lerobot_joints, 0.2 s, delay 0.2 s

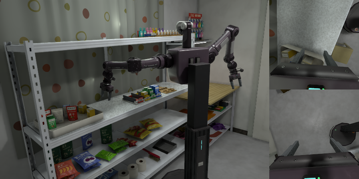R joints 9 136 -75 119 -38 14 78, 72 -590 126, -29 -10 -95, -20 98 -4, 110. L joints 86 120 -90 101 -71 0 14, 268 638 154, 25 10 -96, -80 -53 -27, 67. Torso joints 935. Base. Camera -1324 960 633, 91 -33 -26, -35 -93 -5
{"right_j1.pos": 9.1, "right_j2.pos": 136.4, "right_j3.pos": -74.9, "right_j4.pos": 118.7, "right_j5.pos": -38.0, "right_j6.pos": 14.4, "right_j7.pos": 78.1, "right_grip.pos": 100, "left_j1.pos": 86.1, "left_j2.pos": 120.5, "left_j3.pos": -90.0, "left_j4.pos": 100.9, "left_j5.pos": -70.6, "left_j6.pos": 0.5, "left_j7.pos": 13.8, "left_grip.pos": 61, "t1.pos": 935.4, "forward.pos": 0.0, "left.pos": 0.0, "turn_left.pos": 0.0}

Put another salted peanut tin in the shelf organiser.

{"right_j1.pos": 9.1, "right_j2.pos": 136.5, "right_j3.pos": -74.9, "right_j4.pos": 118.7, "right_j5.pos": -38.0, "right_j6.pos": 14.4, "right_j7.pos": 78.1, "right_grip.pos": 100, "left_j1.pos": 79.1, "left_j2.pos": 117.9, "left_j3.pos": -89.5, "left_j4.pos": 84.3, "left_j5.pos": -67.9, "left_j6.pos": 4.8, "left_j7.pos": -11.4, "left_grip.pos": 61, "t1.pos": 935.2, "forward.pos": -0.1, "left.pos": -0.2, "turn_left.pos": 0.0}
